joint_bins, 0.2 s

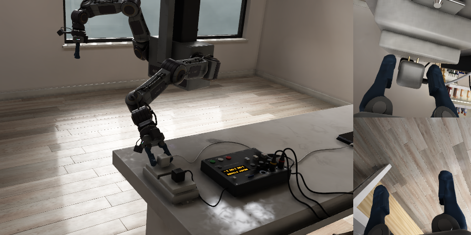R joints 154 -13 -52 101 -61 -50 -143, 372 -330 237, 12 4 -99, -47 -88 -9, 72. L joints 102 9 7 47 62 -11 30, 532 474 65, 17 81 -55, -98 21 0, 46. Torso joints 505. Base. Camera 1284 1260 645, -67 -65 -37, -72 69 7

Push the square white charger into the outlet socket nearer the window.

128 128 128 128 128 128 128 255 145 131 135 141 130 122 124 161 128 128 128 128
